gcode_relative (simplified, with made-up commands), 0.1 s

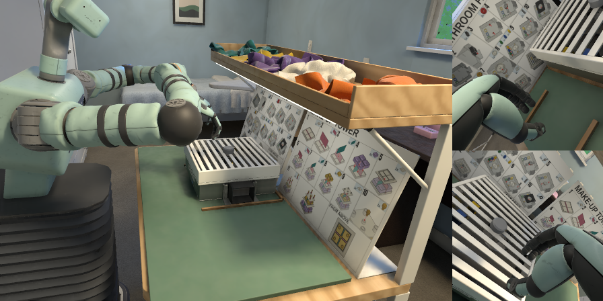R 495 -74 198, 1 0 -100, 100 -9 1, 40, tips 13 12 104, 18 65 105, 4 65 105. L 553 231 146, 0 0 -100, -97 26 0, 26, tips 12 -20 104, 18 -58 105, 4 -58 105. Base. Camera 296 -978 521, 27 89 -37, 96 -27 4

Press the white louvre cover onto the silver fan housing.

T1 G91 G1 X0.0 Y0.0 Z0.0 A0.0 B0.0 C0.0 S39.8
T2 G91 G1 X0.0 Y0.0 Z0.0 A0.0 B0.0 C0.0 S25.9
